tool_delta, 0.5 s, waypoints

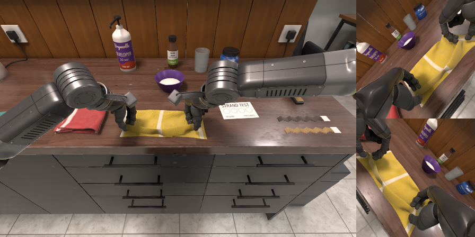R 51 395 385, 2 100 -8, -32 8 94, 17, tips 15 29 124, 24 60 126, 7 61 125, -10 40 66, -22 39 59. L -162 392 378, -2 100 -5, -27 -6 -96, 14, tips 15 -31 124, 23 -59 126, 6 -60 126, -10 -40 66, -22 -39 59. Base. Head 0 39. Camera 1334, 0 70 72, 100 0 0

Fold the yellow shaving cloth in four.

R500500500501500499483t500508500i500489499m500490500r500500500l500501499 L500500500500500500486t500492500i500512499m500511500r500500500l501500499 B500499500
